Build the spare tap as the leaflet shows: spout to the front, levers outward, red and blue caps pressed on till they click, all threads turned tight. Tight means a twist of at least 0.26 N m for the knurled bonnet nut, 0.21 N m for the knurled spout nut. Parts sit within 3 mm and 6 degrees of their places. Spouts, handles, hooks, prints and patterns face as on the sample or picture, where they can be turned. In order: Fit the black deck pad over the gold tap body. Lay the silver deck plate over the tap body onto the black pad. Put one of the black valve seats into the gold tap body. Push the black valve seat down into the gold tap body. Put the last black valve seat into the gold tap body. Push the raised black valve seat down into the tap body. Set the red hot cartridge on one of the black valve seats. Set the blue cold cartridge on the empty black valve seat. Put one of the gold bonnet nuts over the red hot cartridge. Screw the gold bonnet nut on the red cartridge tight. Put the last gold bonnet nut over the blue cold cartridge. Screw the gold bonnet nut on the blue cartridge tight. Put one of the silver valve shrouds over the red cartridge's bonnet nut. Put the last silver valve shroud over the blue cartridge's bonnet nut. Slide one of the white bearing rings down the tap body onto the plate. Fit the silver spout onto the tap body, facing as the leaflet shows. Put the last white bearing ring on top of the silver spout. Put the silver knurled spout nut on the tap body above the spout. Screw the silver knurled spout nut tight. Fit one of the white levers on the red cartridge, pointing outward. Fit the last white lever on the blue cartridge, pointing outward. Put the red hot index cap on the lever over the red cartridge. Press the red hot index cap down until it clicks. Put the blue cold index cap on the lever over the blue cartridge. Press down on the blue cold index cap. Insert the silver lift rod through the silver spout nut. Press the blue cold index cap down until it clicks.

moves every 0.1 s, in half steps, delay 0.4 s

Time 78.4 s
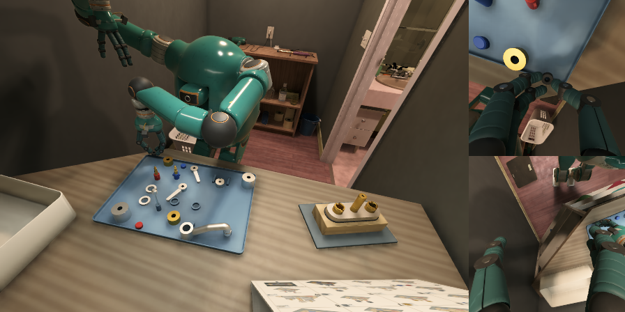C538 R395563460500600499583499444126t500425646i512574647m488574647e354535514 L436628409500600500401500489009t500515646i512486648m488493645e499577367

L593480457502472499500
L600486455502470499500
L600486455502470499500
L600484455502470499500
L600484452501470497500
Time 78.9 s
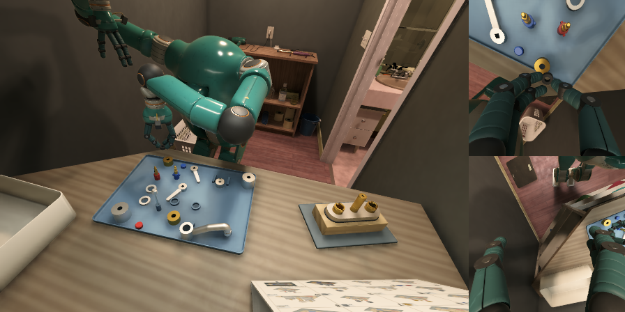C538 R395563460501600499583499444126t500425646i512574647m488574647e354535514 L450616403500600500404500473009t500515646i512486648m488493645e509571364

L600486452501472497500
L600486455502472499500e627454542
L600486455502470499500
L600484455501470497500
L598484454501472497500
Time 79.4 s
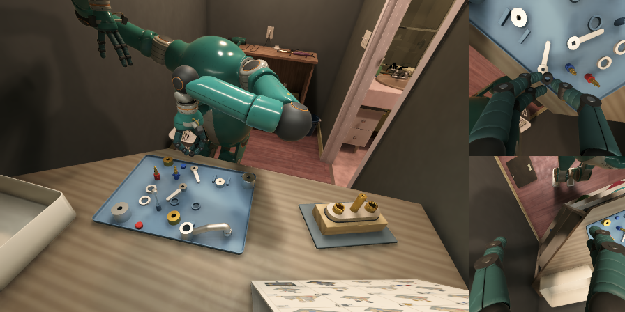C538 R395563460501600499583499444126t500425646i512574647m488574647e354535514 L477612390500600501415501447009t500515646i512486648m488493645e543566363

L600484452501472497500
L601484454501470497500
L601484454501470497500
L600486452501472497500
L600486452499472498500e529448579
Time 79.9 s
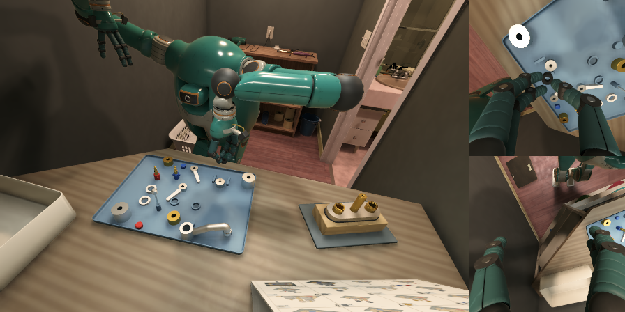C538 R395563459501600499583499444126t500425646i512574647m488574647e354535514 L504608378500600503433502426009t500515646i512486648m488493645e576551379

L600484455499470498500
L600484455501470497500
L600486455501470497500
L600484455501472497500
L600484455501472497500
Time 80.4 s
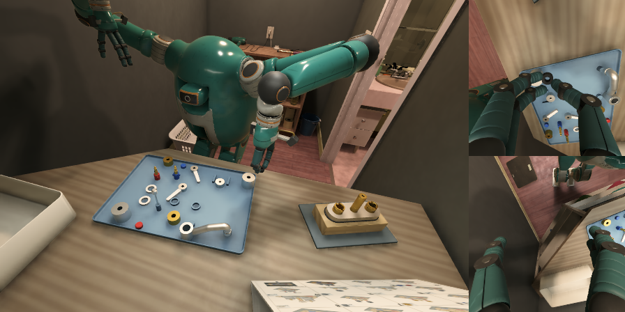C538 R395562460501600499583499444126t500425646i512574647m488574647e354535514 L531604365501600503456503410009t500515646i512486648m488493645e590533404

L600486455501470497500
L600486455501470497500
L598488456501472497500e503510493
L590504459501472497500
L574526464499474498500
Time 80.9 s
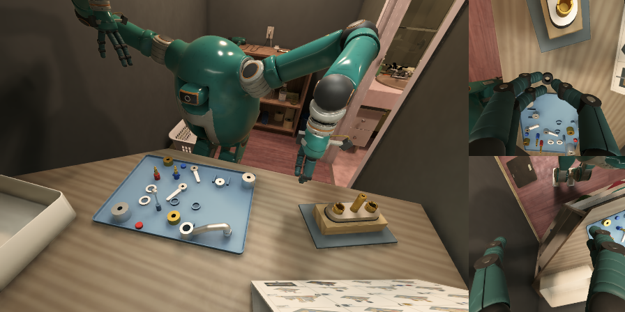C538 R395563460501600499583499444126t500425646i512574647m488574647e354535514 L559600353501600505482505402009t500515646i512486648m488493645e592527415

L545550478501482497500
L515562493501492497500
L502552499
L498534501
L500518500
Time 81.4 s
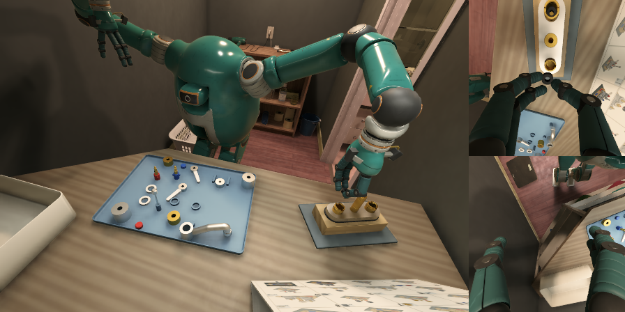C538 R395563459500600499583499444126t500425646i512574647m488574647e354535514 L582602342501600506508506401009t500515646i512486648m488493645e592529412

L500506500
hold
hold
hold
hold
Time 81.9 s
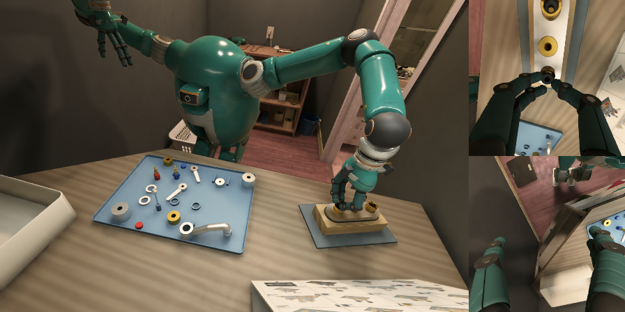C538 R395563460500600499583499444126t500425646i512574647m488574647e354535514 L583612341502600506510506401009t500515646i512486648m488493645e592531409

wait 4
L498498501
hold
L500500500
hold
hold
L500504500
L499508503
L499508503
hold
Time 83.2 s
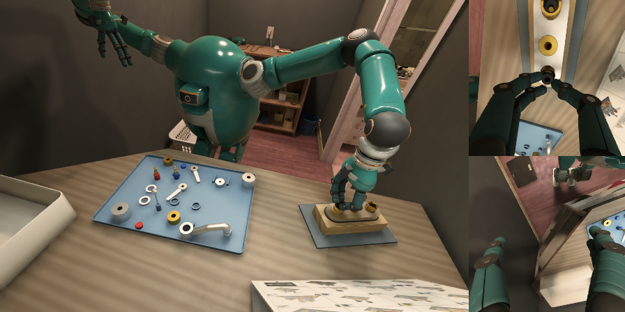C538 R395563460500600499583499444126t500425646i512574647m488574647e354535514 L583612341502600506510506401009t500515646i512486648m488493645e592531409

L500500500
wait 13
L502502499
hold
hold
hold
hold
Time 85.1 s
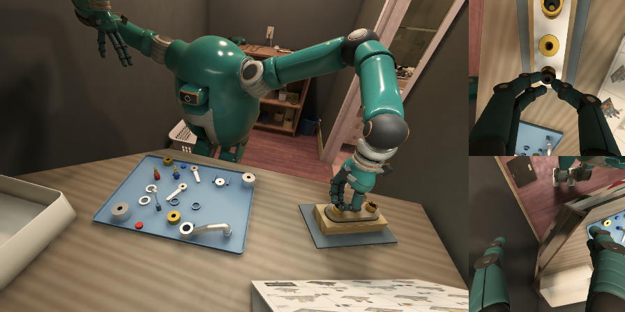C538 R395563460500600499583499444126t500425646i512574647m488574647e354535514 L583613342502600506510506401009t500515646i512486648m488493645e592531409

hold
hold
hold
hold
hold
L500498500
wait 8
L498500501
hold
hold
hold
hold
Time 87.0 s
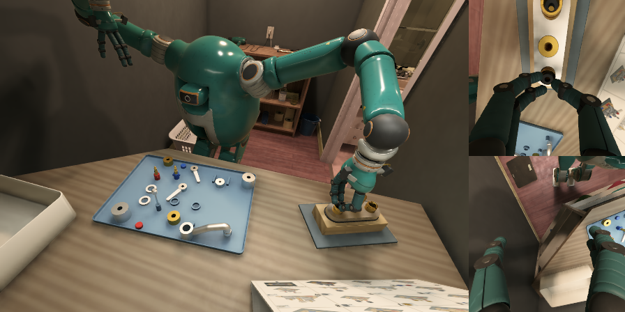C538 R395563460500600499583499444126t500425646i512574647m488574647e354535514 L583613342502600506510506401009t500515646i512486648m488493645e592531408

hold
hold
hold
L499500498
L499502498
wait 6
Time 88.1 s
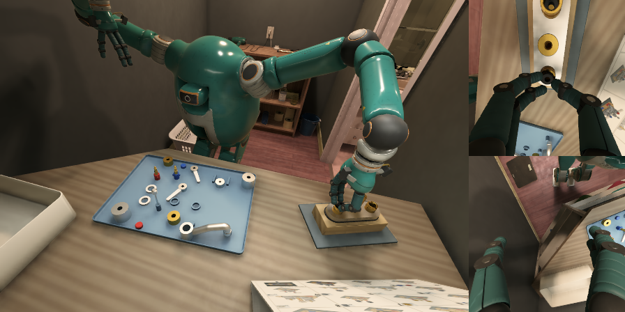C538 R395563460500600499583499444126t500425646i512574647m488574647e354535514 L582614342502600506510506401009t500515646i512486648m488493645e592531408

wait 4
Lt500498499i500505498
Lt500499500i500502499
Lt500501500i500499500m500499500
Lt500502500i500498500m500497500
Lt500503500i500496500m500496500
Lt500504500i500496500m500495500
Lt500502500i500497500m500493501
Lt500500499i500500499m500494501
Lm500495501
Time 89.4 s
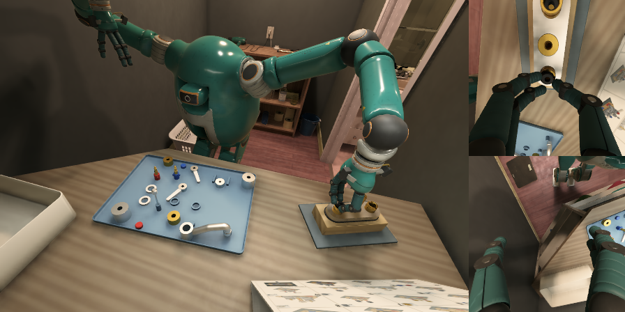C538 R395563460500600499583499444126t500425646i512574647m488574647e354535514 L582614342502600506510506401012t500517646i512484648m488492645e592531408

hold
hold
hold
L500490507t500508500i500492500m500490500
L502480518497498499500t500515500i500485500m500484500
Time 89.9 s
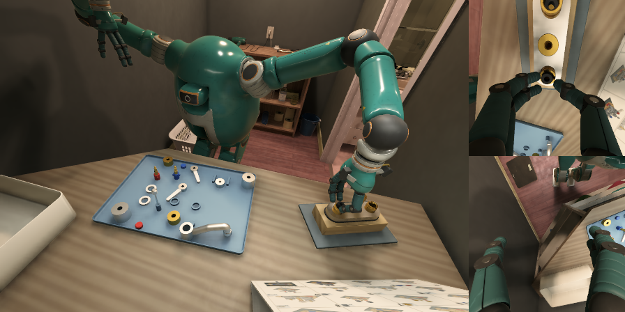C538 R395563460500600499583499444126t500425646i512574647m488574647e354535514 L582614342502600506510506401019t500519645i512482647m488484646e592531408

L503480527483500499500
L503490534468500499500
L502498537464500499500e507462588
L502504532464502499500
L500514519471502499500
L498522508479500501500
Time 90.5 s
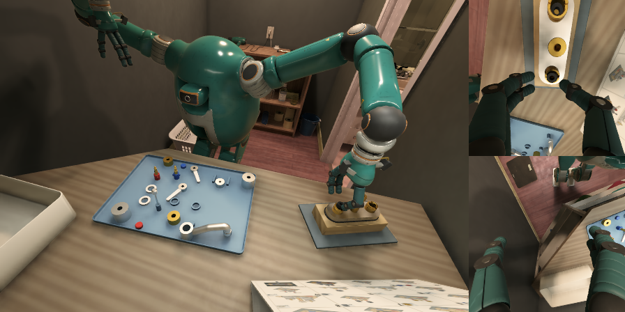C538 R395563459500600499583499444126t500425646i512574647m488574647e354535514 L583611345502600501510501401043t500531645i512471647m488471646e592527414

L498516501488500500500
hold
hold
hold
hold
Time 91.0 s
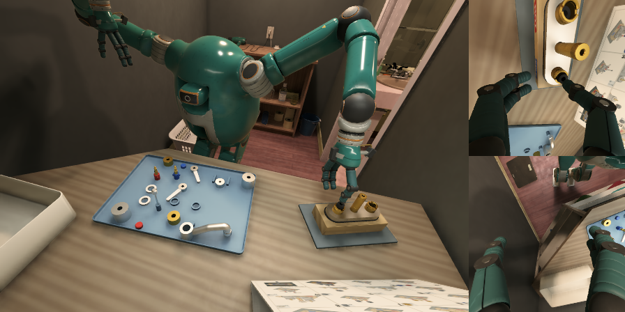C538 R395563460501600499583499444126t500425646i512574647m488574647e354535514 L583613351503596472510472405049t500534645i512467647m488467646e592520431

hold
L500504500
L500508500
L501510502
L501508502
L500508500
L500510500
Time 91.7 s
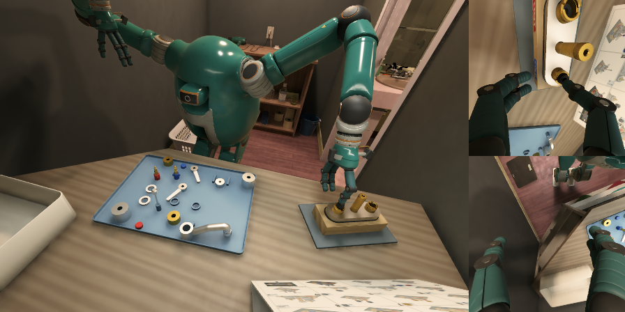C538 R395563460500600499583499444126t500425646i512574647m488574647e354535514 L583614351503595470510470405049t500534645i512467647m488467646e592519431

L500512500
L500514500
hold
Lt500497500
Lt500496500
